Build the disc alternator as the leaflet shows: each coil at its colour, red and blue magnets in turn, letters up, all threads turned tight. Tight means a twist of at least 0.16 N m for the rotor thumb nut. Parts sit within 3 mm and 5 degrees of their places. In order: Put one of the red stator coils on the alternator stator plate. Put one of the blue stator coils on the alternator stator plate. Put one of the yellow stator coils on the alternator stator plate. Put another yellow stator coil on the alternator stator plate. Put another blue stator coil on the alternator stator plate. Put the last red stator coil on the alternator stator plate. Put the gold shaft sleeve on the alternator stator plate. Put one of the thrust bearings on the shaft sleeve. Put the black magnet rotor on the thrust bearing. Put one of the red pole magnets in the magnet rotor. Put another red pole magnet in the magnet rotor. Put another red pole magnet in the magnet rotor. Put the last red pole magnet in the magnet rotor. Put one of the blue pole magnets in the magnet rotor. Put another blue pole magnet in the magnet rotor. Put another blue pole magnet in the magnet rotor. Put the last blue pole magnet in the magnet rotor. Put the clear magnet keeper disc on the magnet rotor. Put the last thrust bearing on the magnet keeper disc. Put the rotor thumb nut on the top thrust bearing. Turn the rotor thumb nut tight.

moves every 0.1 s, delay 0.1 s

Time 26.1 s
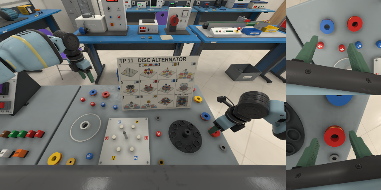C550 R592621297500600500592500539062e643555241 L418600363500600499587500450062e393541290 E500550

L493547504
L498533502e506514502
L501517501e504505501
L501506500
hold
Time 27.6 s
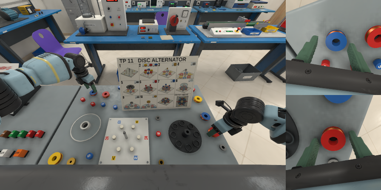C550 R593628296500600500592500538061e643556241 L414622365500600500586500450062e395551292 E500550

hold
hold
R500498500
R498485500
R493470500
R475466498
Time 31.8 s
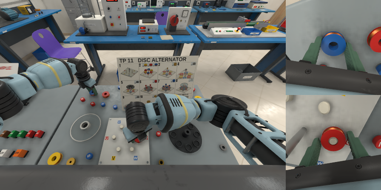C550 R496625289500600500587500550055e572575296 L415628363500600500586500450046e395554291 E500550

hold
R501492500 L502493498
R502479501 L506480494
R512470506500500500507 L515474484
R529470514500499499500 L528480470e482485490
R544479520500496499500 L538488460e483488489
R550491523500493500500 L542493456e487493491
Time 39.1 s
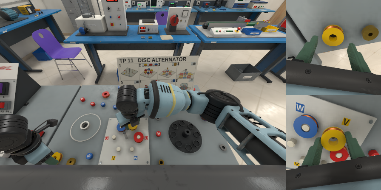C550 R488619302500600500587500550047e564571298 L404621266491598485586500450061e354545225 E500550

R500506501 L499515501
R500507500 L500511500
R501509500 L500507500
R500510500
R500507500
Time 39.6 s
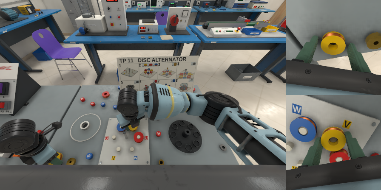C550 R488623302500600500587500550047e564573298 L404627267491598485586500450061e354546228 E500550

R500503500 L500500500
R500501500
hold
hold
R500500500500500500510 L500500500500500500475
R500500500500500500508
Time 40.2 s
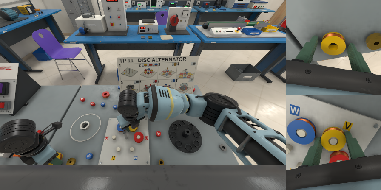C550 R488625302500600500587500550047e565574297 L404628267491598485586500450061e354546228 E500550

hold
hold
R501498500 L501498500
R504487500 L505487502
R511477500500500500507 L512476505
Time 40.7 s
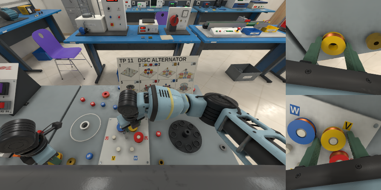C550 R488624302500600500587500550055e565574297 L404627267491598485586500450045e354546228 E500550

R529478501500501500500e529488502 L529477510500503500500
R547486501500503500500e546490498 L545484516500507500500
R557493504500504500500 L555491518500509500500e521500574
R558498505500504500500 L557495517500510500500e531500577
R557498507500505500500 L557496512500511500500e539501573
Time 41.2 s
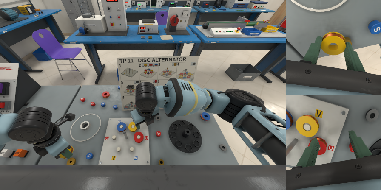C550 R507616302500600500588500547062e583569297 L422618273490599486582500442045e359546249 E500550

R557498508500505500500 L558496508500512499500e545503566
R557499510499505499500 L559497504500512499500e551504560
R557499511499505499500 L559497500500511500500e556506554
R556498512500504500500 L557498497500510500500e560505546
R556498511500504500500 L554500496500510500500e559504538
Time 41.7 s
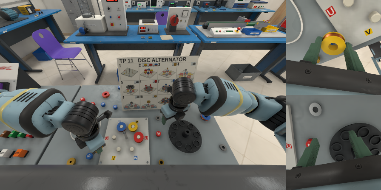C550 R538615307500600500592500539062e611565285 L454616276487598489568501426045e385548285 E500550

R557498511500505500500 L542504496500507499500
R556498512500505500500 L527507497
R555498512500505499500 L512505499
R555499512500505499500 L503502500
R555503511500504499500
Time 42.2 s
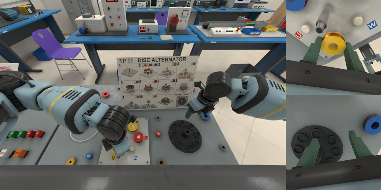C550 R568613313499600500595501530062e630560267 L473618275486598490560500420045e407551297 E500550

R551508510500503500500
R535514507
R518518504
R506513502
hold
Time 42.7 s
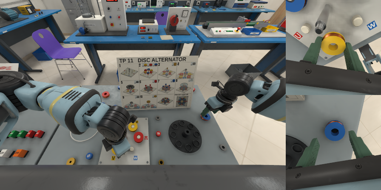C550 R590619318499600500597501526062e637558257 L473618275486599490560500420045e406551297 E500550

hold
hold
R500500500
R500501500
R500508500e500499501 L499502500
R500515500 L499505500
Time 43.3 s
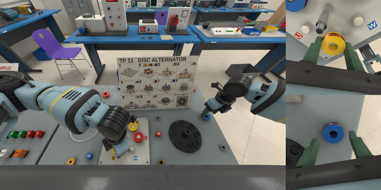C550 R591620318500600500597500526062e637558257 L473618275486599490560500420045e406551297 E500550

R500516500 L500506500
R500514500 L500506500
R500509500 L500509500
R500504500 L500511500
L500508500
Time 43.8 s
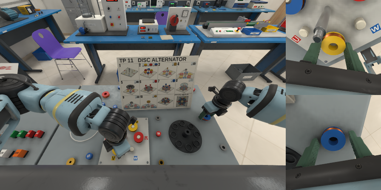C550 R591627318500600500597500526062e636560257 L473622275486599490560500420045e406553297 E500550

L500505500
hold
hold
hold
R500500500500500500475 L500500500500500500510
L500500500500500500509
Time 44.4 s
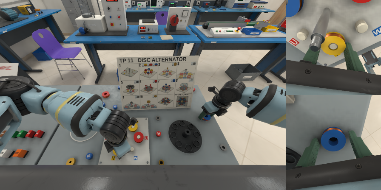C550 R591627318500600500597500526062e636560257 L473624275486599490560500420045e406555296 E500550

hold
hold
R497494499 L500492500
R492481498 L499478502
R479475494 L493471512500499500507
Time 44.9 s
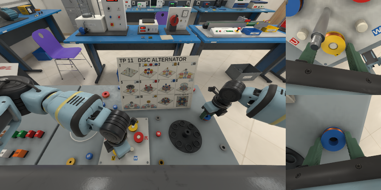C550 R590626318500600500597500526046e636560257 L473623275486599490560500420054e406554296 E500550

R460480489 L482472527500496500500
R447489486 L474481539501492500500e467481485
R442494486 L470493546503486499500e468487482
R442497485 L470502549503482498500
R442499483e471511532 L470504550503481498500
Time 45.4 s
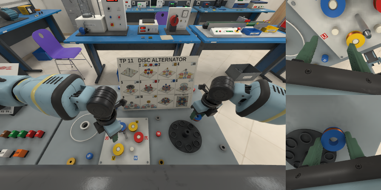C550 R569618312500600500597500526046e630561266 L463612291488599490570501428061e394545291 E500550

R443498483e467510532 L472504552504480499500
R443498482e463512531 L474504553504480499500
R444498479e460513529 L477505554504481499500
R445498477e457513527 L480505555505481499500
R446498475e454512525 L483504556505481498500
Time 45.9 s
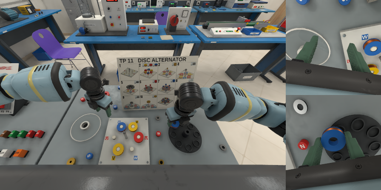C550 R537617302500600500597500526046e611568283 L448614319495600493591502458061e385546285 E500550

R447498472e451511522 L485504557504481498500
R448498471e448510519 L487505557504481499500
R448498470e446499519 L488506557504481499500
R449498470e445495516 L490508548504486499500
R450498471e444499510 L493510533
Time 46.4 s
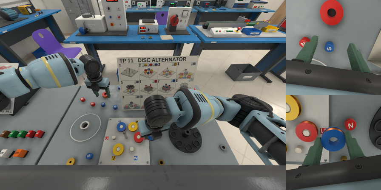C550 R508616287500600500597500526046e584572295 L440617350499600498600501494061e393548291 E500550

R457502474 L497510517501499500500
R469506481 L500505507
R483507490
R494504496
hold
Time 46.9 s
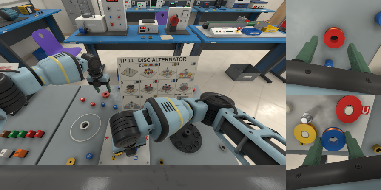C550 R489618276500600500597500526046e561574297 L438620359500600500600500499061e399550294 E500550

hold
hold
R500502500 L500509500
R500505501 L500516500
R500507501 L500518500
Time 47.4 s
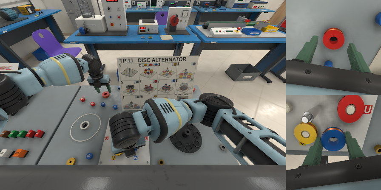C550 R489619276500600500597500526046e561574297 L438623359500600500600500499061e399551294 E500550

R500507501 L500513500
R500508500 L500509500
R500510500 L500504500
R500509500
R500505500
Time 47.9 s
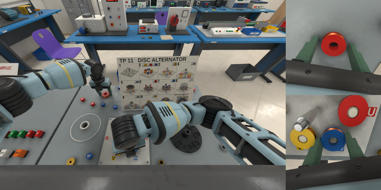C550 R489624276500600500597500526046e562577296 L438628359500600500600500499061e400555294 E500550

hold
R500500500 L500500500
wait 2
R500500500500500500510 L500500500500500500475
R500500500500500500509
hold
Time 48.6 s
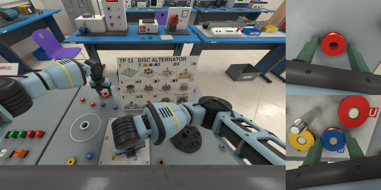C550 R489625276500600500597500526052e562577296 L438628359500600500600500499053e400555294 E500550

hold
hold
hold
R502493499 L501493497
R508481497 L503480491
R522477492501497500481e517478508 L509474478e483483493
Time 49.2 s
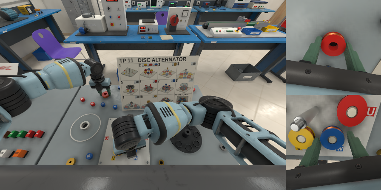C550 R489622275500600500597500526055e562577296 L438626358500600500600500499046e400554293 E500550

R541484484500491500500e534474508 L517480459e477485488
R554493480500486500500e547484501 L522489446e476491486
R558501478500483500500e551494494 L524495441e479496487
R550506481500485499500 L524496440e484497489
R535509487499492499500 L523497440e488499491
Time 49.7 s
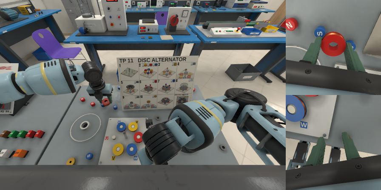C550 R514617266499600501589500546036e581568297 L448618333500600501600500499046e388548287 E500550

R519509492 L523497441e493500494
L523498441e498501498
R502501499 L523498441e501502501
L523499441e507504505
L521502450
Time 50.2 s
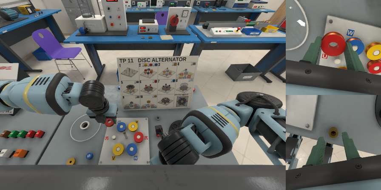C550 R521620263500600500587500550036e591569294 L460616301500600501600500499046e385548285 E500550

L515507464
L508507480
L503504492
hold
hold
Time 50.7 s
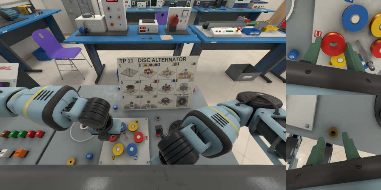C550 R521620263500600500587500550036e591569294 L466619288500600500600500499046e389551288 E500550

hold
R500509501 L500502501
R499516500 L500504501
R500517499 L500506501
R500513500 L500506500
R500509500 L500509499
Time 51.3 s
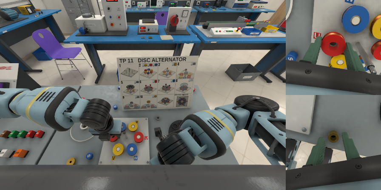C550 R521626263500600500587500550036e591572293 L466621288500600500600500499046e389552288 E500550

R500504500 L500510500
R500502500 L500508500
L500505500
hold
hold
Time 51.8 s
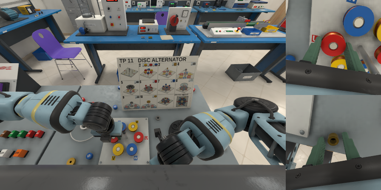C550 R521628264500600500587500550036e592574292 L466625288500600500600500499046e390555287 E500550

hold
R500500500500500500476 L500500500500500500510
L500500500500500500508
hold
hold
hold
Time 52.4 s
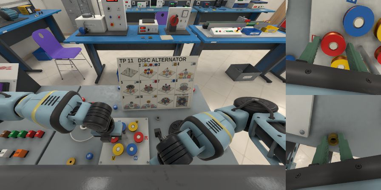C550 R521628264500600500587500550020e592574292 L466625288500600500600500499054e390555287 E500550

hold
R500492500 L500492503
R499478500 L500479508
R494464503 L498472518500505500487e497479501
R487455509 L496475530500515500500e498478501
R475457516 L496481536499524500500e501483502
R463468524 L496486537499529500500e502488502
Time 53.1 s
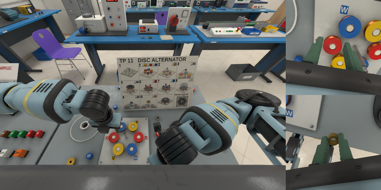C550 R518614265500600500587500550020e588566296 L465615296500600501599500489041e389548288 E500550

R455479528 L496489536500531500500e504491503
R452486530 L495490536501532500500e504493503
R451490530 L496491536500532500500e505494504
R451490531 L496491536500532500500e508494505
R459495526 L496495533501525500500
